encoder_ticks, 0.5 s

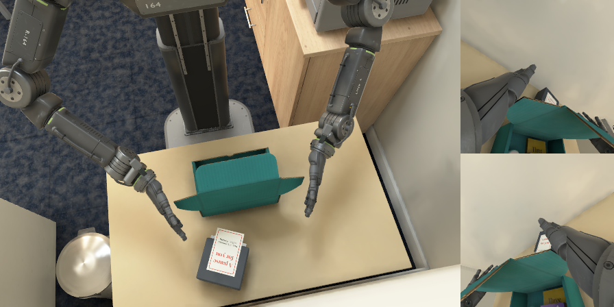R joints 30 44 -74 89 74 12 73, 499 -66 187, 15 98 -13, 94 -18 -29, 25, tips 47 87 62, 22 120 81, 3 129 86, -15 122 82, -33 101 74. L joints 18 53 -56 85 10 18 135, 497 187 186, 18 -97 -14, -94 -21 28, 25, tips 47 -87 62, 22 -121 81, 3 -128 85, -14 -122 82, -34 -103 71. Torso joints 880. Base. Camera 753 21 1051, -39 4 -92, 17 98 -3
2387,2543,1209,3063,2889,2180,2878,25,47,87,62,22,120,81,3,129,86,-15,122,82,-33,101,74,2251,2648,1410,3016,2163,2257,3583,25,47,-87,62,22,-121,81,3,-128,85,-14,-122,82,-34,-103,71,880,0,0,2048

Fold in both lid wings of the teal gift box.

2190,2467,1455,3118,2977,2047,2624,25,47,87,63,22,120,81,3,129,86,-15,122,82,-33,103,72,2178,2635,1464,3087,2172,2204,3529,24,48,-87,62,22,-121,81,4,-128,86,-15,-122,82,-34,-103,71,880,0,0,2048
